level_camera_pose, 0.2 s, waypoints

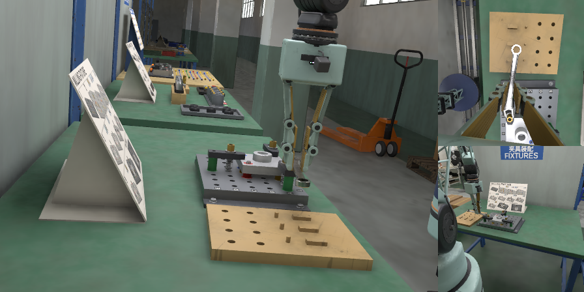R 190 241 1048, 0 100 1, -100 0 4, 18. Camera 351, 2 22 98, 99 -10 0
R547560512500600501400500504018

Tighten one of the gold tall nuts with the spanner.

R547562512500600500400500504000
